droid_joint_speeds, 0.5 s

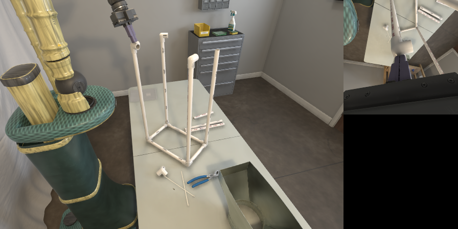R joints -41 -5 4 116 -25 71 104, 337 150 683, 28 -29 -92, 77 64 3, 0. Torso joints 904. Camera 319 -742 919, 16 77 -61, 97 -22 -3

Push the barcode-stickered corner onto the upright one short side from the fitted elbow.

[0.00, -0.06, 0.03, -0.05, -0.01, 0.08, -0.01, 0.95, -0.001]
